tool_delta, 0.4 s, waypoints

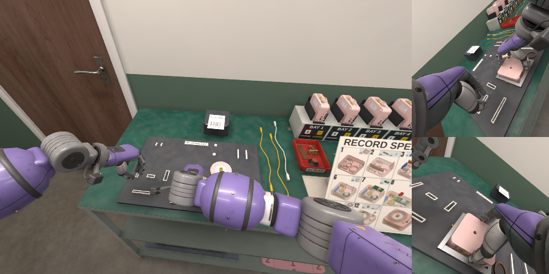R -52 571 326, 0 100 3, 12 -3 99, 82, tips 14 1 125, 24 98 127, 6 98 125, -10 43 56. L -228 488 327, 0 100 -1, -58 0 -81, 12, tips 15 -33 124, 24 -61 125, 7 -60 126, -10 -40 66. Base. Head 5 45. Camera 623, 0 70 71, 100 0 0

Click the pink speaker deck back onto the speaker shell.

R499499512502498500485t506564482i499469502m500466494r500499500 L498499499500500500501i500500500m500500500r500499498 B500500500
